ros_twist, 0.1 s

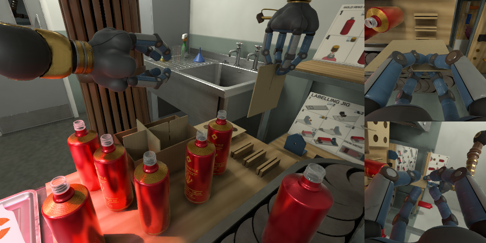R 571 -36 408, -22 95 -21, 52 29 81, 32, tips 0 -26 179, 26 0 179, 0 26 179, -26 0 179. L 681 328 372, 1 -7 -100, -74 67 -5, 5, tips 0 12 177, 11 1 176, -1 -12 176, -12 0 176. Base. Camera 1022 -260 519, -73 48 -49, 54 84 1

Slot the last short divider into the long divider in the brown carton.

right_twist: {linear: {x: 0.001, y: 0.004, z: 0.002}, angular: {x: 0.36, y: 0.36, z: -0.31}}
right_gripper: {position: 0.032}
right_thumb: {thumb_x: 0.000, thumb_y: 0.000, thumb_z: 0.000}
right_index: {index_x: 0.000, index_y: 0.000, index_z: 0.000}
right_middle: {middle_x: 0.000, middle_y: 0.000, middle_z: 0.000}
right_ring: {ring_x: 0.000, ring_y: 0.000, ring_z: 0.000}
left_twist: {linear: {x: -0.061, y: -0.092, z: 0.126}, angular: {x: -0.65, y: 0.01, z: 0.00}}
left_gripper: {position: 0.000}
left_thumb: {thumb_x: 0.000, thumb_y: 0.000, thumb_z: 0.000}
left_index: {index_x: 0.000, index_y: 0.000, index_z: 0.000}
left_middle: {middle_x: 0.000, middle_y: 0.000, middle_z: 0.000}
left_ring: {ring_x: 0.000, ring_y: 0.000, ring_z: 0.000}
cmd_vel: {linear: {x: 0.000, y: 0.000}, angular: {z: 0.00}}
